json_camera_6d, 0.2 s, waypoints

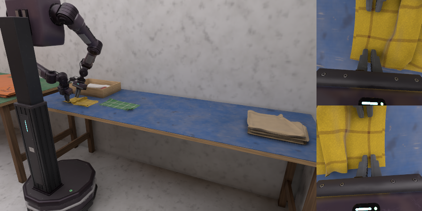R -682 -79 1801, -33 93 17, -89 -36 28, 7. L -724 -46 1714, -11 75 65, 89 37 -28, 6. Base. Camera 576, 0 -94 -35
{"right": {"position": [-0.682, -0.079, 1.801], "rotation": [-0.326, 0.056, -0.944, -0.887, -0.364, 0.284], "gripper": 0.007}, "left": {"position": [-0.724, -0.046, 1.714], "rotation": [0.450, -0.547, 0.706, 0.887, 0.369, -0.279], "gripper": 0.006}, "base": [0.000, 0.000, 0.000]}

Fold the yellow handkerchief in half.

{"right": {"position": [-0.682, -0.073, 1.803], "rotation": [-0.324, 0.059, -0.944, -0.886, -0.368, 0.281], "gripper": 0.008}, "left": {"position": [-0.724, -0.040, 1.715], "rotation": [0.450, -0.547, 0.706, 0.886, 0.368, -0.281], "gripper": 0.008}, "base": [0.000, 0.000, 0.000]}
